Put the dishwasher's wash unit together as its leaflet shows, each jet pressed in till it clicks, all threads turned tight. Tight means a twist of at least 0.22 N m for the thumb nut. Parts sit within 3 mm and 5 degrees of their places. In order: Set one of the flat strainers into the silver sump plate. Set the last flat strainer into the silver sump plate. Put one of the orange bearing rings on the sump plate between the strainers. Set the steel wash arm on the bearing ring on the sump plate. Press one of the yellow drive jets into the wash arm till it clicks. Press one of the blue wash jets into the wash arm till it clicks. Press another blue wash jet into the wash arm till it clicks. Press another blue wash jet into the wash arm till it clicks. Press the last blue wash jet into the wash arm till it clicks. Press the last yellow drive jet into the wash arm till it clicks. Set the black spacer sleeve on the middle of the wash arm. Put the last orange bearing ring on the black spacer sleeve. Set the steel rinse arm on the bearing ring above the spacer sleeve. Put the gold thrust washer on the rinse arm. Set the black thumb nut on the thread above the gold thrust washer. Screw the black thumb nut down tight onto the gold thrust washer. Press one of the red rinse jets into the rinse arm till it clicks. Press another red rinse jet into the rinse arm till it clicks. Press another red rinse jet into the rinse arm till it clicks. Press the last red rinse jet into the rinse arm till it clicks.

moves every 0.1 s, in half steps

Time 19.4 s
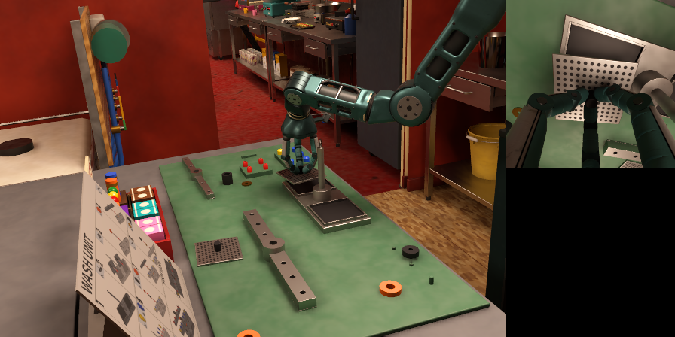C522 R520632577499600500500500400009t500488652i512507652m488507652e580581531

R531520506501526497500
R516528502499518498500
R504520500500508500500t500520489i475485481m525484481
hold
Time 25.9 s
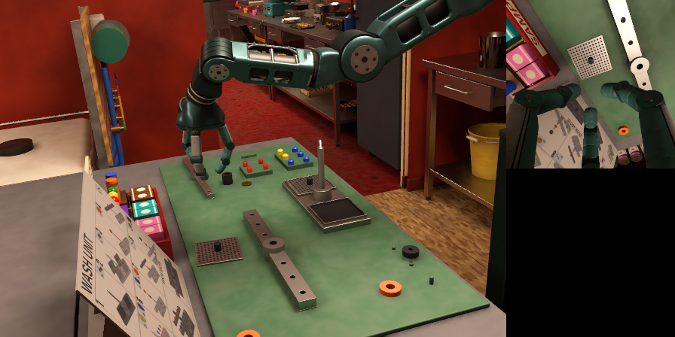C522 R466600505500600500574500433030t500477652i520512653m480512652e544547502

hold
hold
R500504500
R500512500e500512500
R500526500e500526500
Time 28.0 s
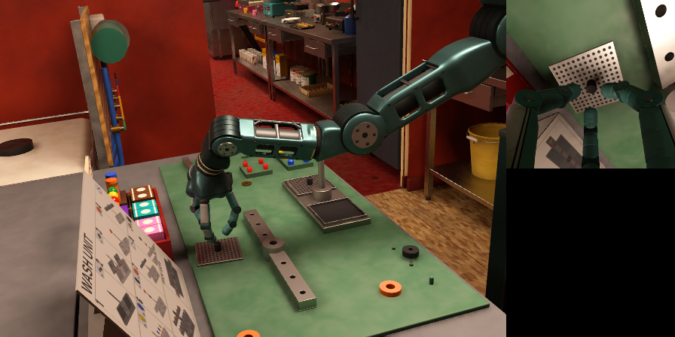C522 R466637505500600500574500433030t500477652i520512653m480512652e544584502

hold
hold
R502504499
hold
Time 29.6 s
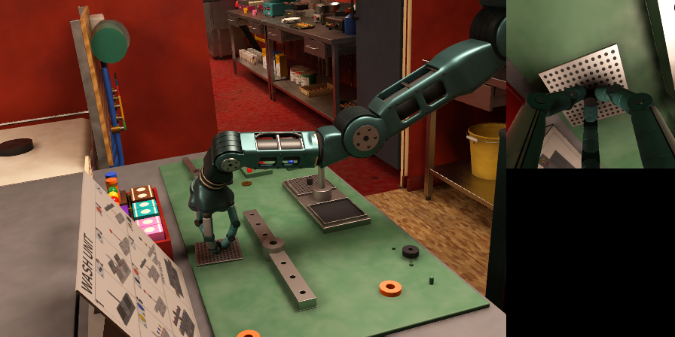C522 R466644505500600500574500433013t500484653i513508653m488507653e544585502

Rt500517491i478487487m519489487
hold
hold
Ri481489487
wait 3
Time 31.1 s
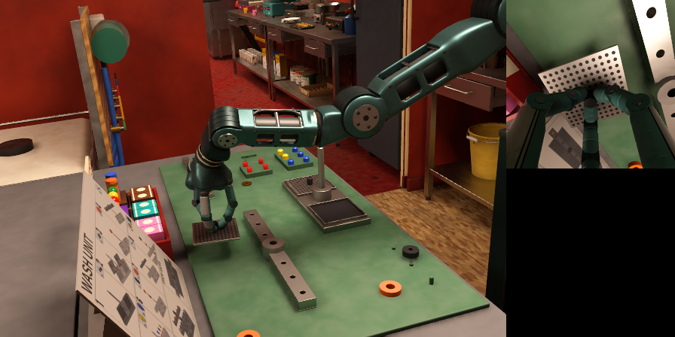C522 R466631505500600500574500433010t500486652i511506652m489506652e545575502

R500464500t500520489i475485482m524486483e503464501
R500462500t500521488i474484481m525486482e503462501
R502462499i474484481e503462501
R502460499i474484481e503462501
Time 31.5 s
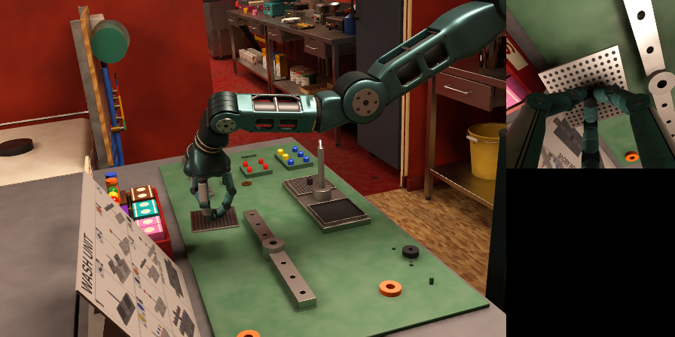C522 R466624505500600500574500433009t500486652i511506652m489506652e545567502

R500460500e501460502
R500460500e500460500
R500460500e501460502
R500460500e503462501
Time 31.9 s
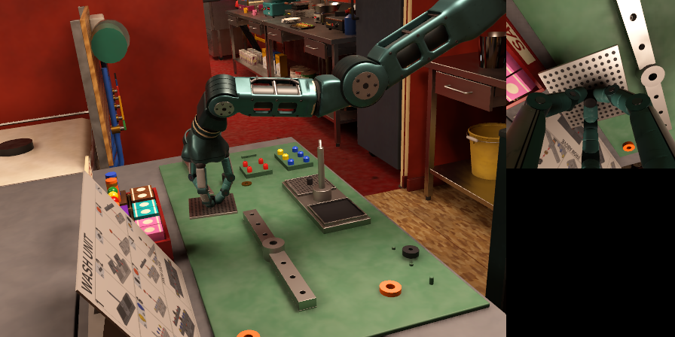C522 R466616505500600500574500433009t500486652i511506652m489506652e545559502

R500460500e501462502
R500462500e501464502
R500466500e501464502
R500474500e503464501
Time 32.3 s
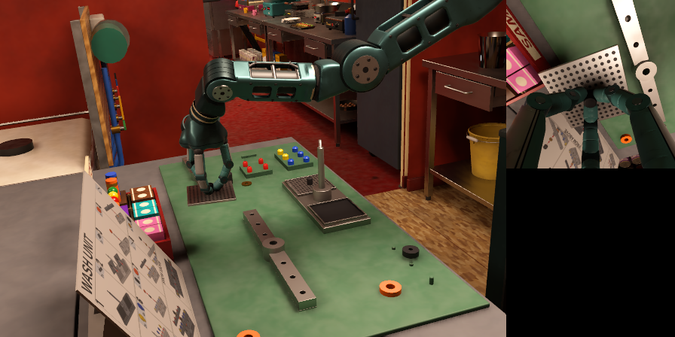C522 R466608505500600500574500433009t500486652i511506652m489506652e545552502

R500484500e503472501
Re502486499
hold
hold
R500498500
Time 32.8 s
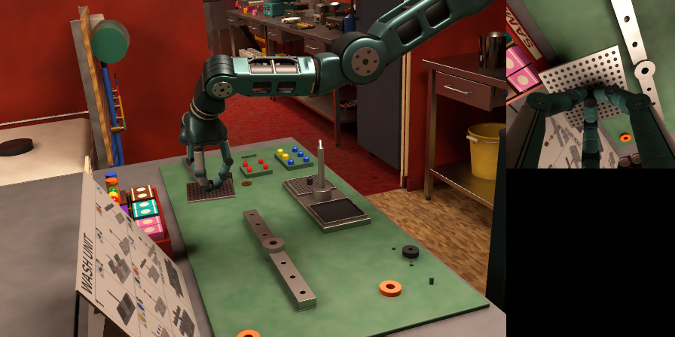C522 R466607505500600500574500433009t500486652i511506652m489506652e545548502

R503498501
R517502508500498500500
R534506518
R558512530500496500500i474484481
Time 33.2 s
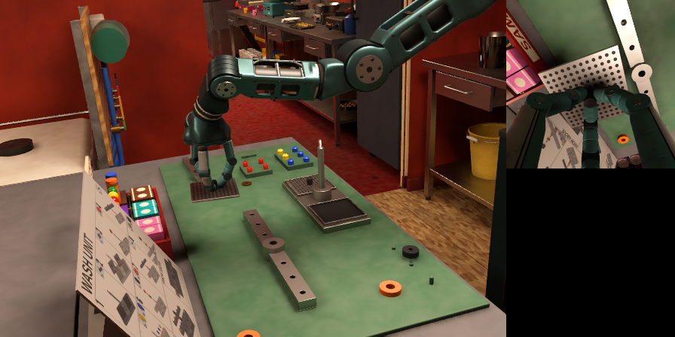C522 R469608507500600500575500434009t500486652i511506652m489506652e548554504

R577516539i474484481
R590520544500496500500i474484481
R593520545500496500500i474484481
R595520545500494500500i474484481
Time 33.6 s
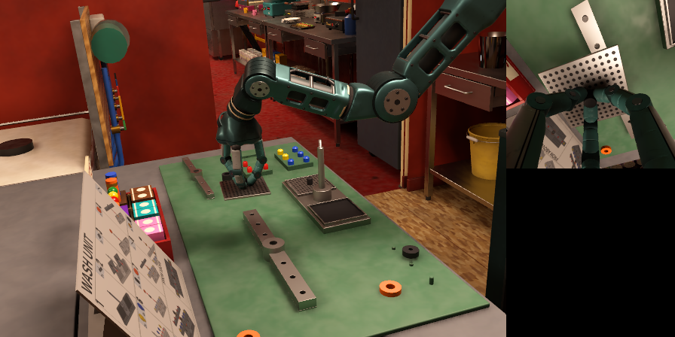C522 R486612515500600500577500436009t500486652i511506652m489506652e564572509

R595520545500494500500i474484481
R593522545502494499500i474484481
R592522543501496497500i474483481
R593524541501496497500i474483481
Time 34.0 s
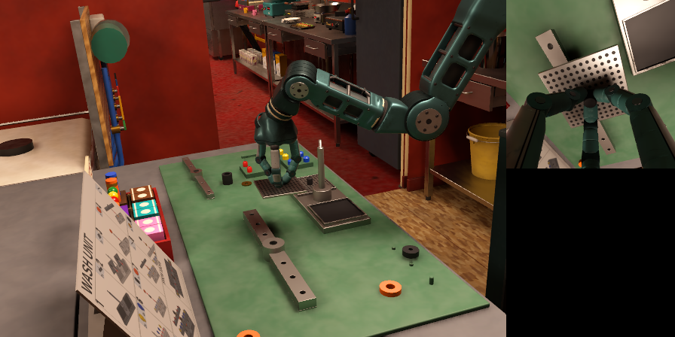C522 R506617524500600501579501439009t500486652i511506652m489506652e581583513

R594526538500496500500i474483481
R595530536500494500500i475483481
R596534531i475483481
R587544526501496497500i475483481
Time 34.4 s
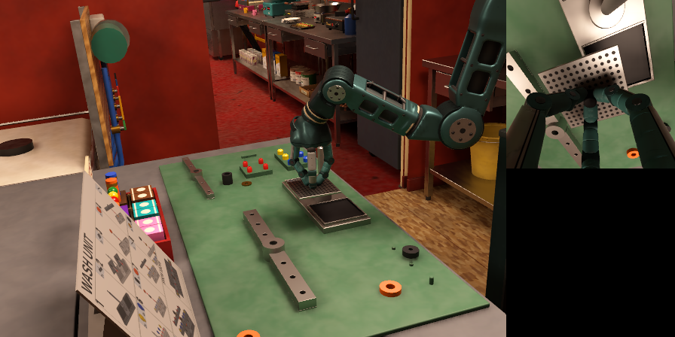C522 R525623532500600500581501442009t500486652i511506652m489506652e601590515

R577556522501496497500i475483481
R551560513502496499500i475483481
R525554507i475483481
R505536502500498500500i475483481
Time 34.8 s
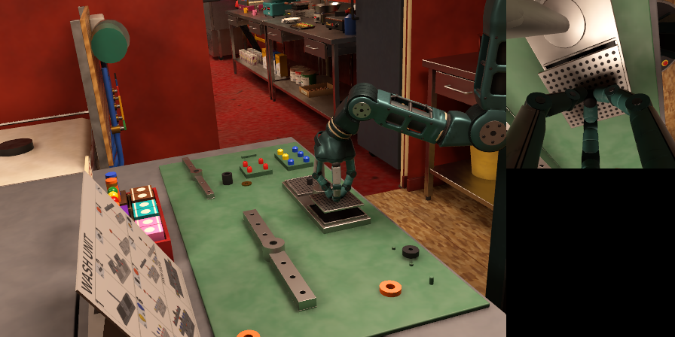C522 R537635535500600501583500444009t500486652i511506652m489506652e615592514

Ri475483481
Ri475483481
Ri475483481
R502498499i475483481
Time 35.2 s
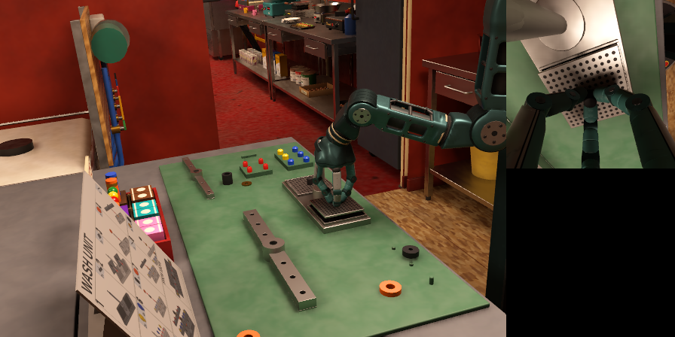C522 R537637535500600501583500444009t500486652i511506652m489506652e615592514

Ri475483481
R500500500i475483481
R499506498502500499500i475483481
R499514498t501521488i475483481
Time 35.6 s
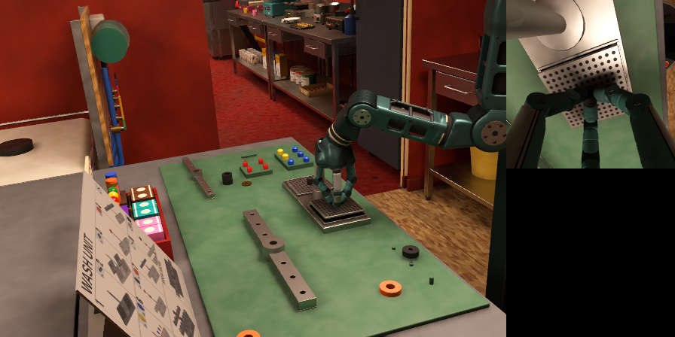C522 R537638535501600502583500444009t500486652i511506652m489506652e615592514

R502520499t501521488i475483481
R502518499t501521488i475483481
R502510499t501521488i475483481
Rt501521488i475483481
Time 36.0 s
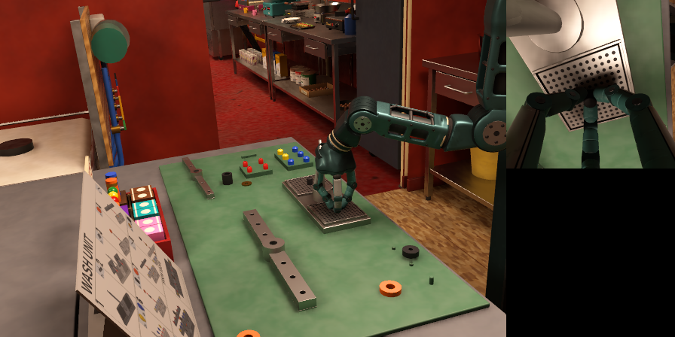C522 R537641535501600502583500444009t500486652i511506652m489506652e616592513

Rt501521488i475483481
Rt501521488i475483481
R500500500t500513494i484489490m516491491
Rt500502499i497498499m503498499
Rt500499500i501500500m499500500
Rt500499500i501501500m499501500
Rt500499499i501501499m499501499
Rt500498499i502501499m498501499
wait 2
Ri502501500
Rm499501501
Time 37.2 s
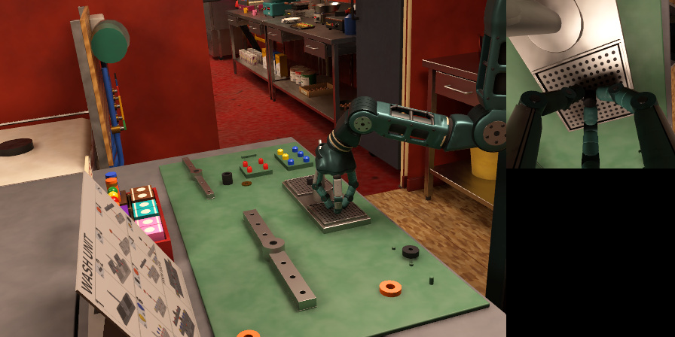C522 R537641535501600502583500444018t500482652i515509652m485508652e616592513

Rt500500501
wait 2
R500480500t500494500i504502500m494503500
R500458500t500496500i502501501m496503501
R498434501500494500500t500492499i506504500m493504500
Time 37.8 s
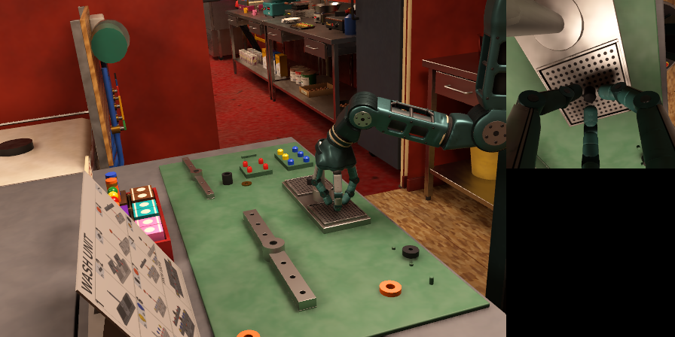C522 R537637535501600502583500444026t500478653i518510652m482511652e615592514

R497418499499490498500t500490500i510506500m491505500
R496402500499486498500t500487500i513507500m488507500
R496394500500486500500
R490388498500494500500
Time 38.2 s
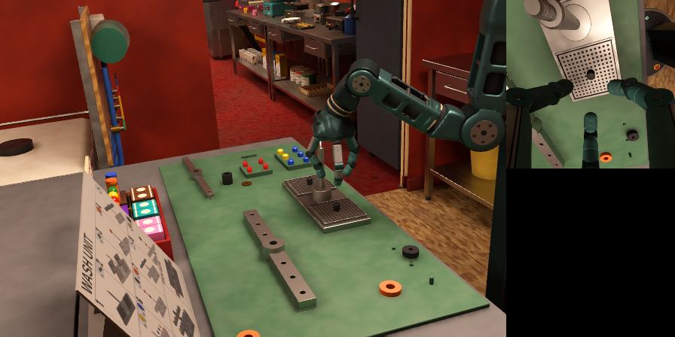C522 R536618535500600502587500452052t500465652i529517653m471517653e609591515

R485390495499502498500
R475390493499506498500
R467398488
R449418467500498500500
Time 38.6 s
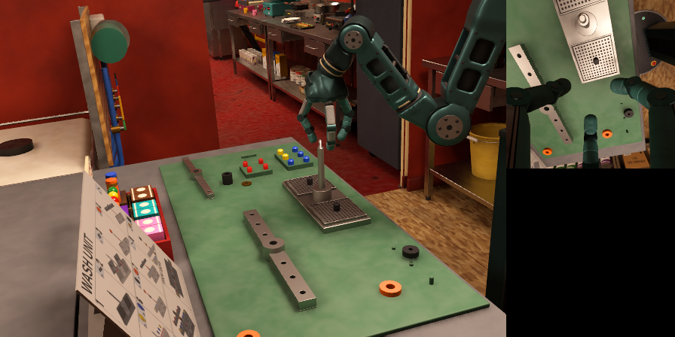C522 R532595533501600502587500450056t500464652i531518653m468518653e590587517

R435442445500490500500
R435462423499482498500
R442474409497476499500
R449480400498472501500
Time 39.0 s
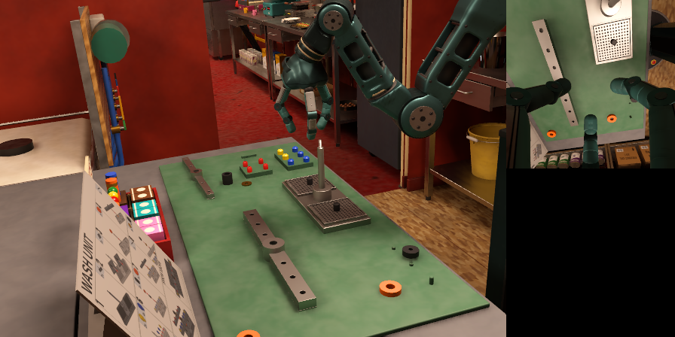C522 R519586519501600501592499460056t500464652i531518653m468518653e575580512

R451482399498470501500
R453484400498468501500
R455486399498470501500
R456488397498474501500
